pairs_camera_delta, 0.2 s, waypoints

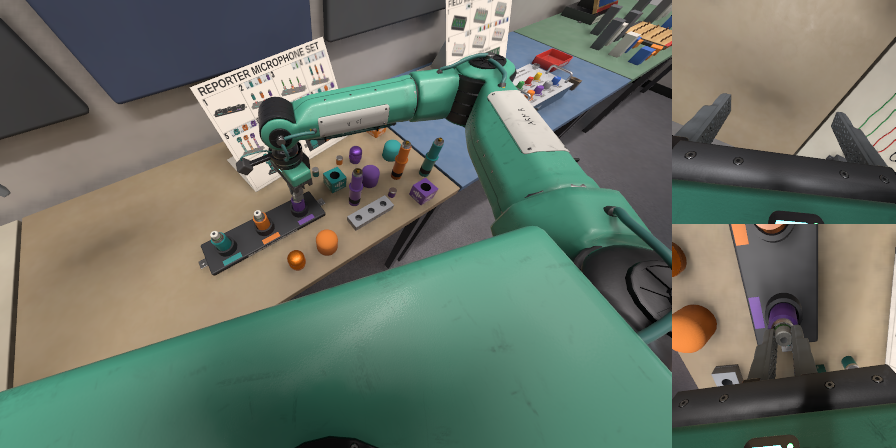R -105 -81 595, 1 50 87, -61 -69 40, 16. L -555 -13 317, 0 51 86, -58 70 -42, 110. Base. Camera 567, 0 -50 -86

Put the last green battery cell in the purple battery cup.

R: position x=+0 y=+1 z=+1 rotation rx=-0.5 ry=+0.1 rz=+0.0 grip=+16 | L: position x=+0 y=+0 z=+0 | base forward=+0 left=+0 turn_left=+0.0
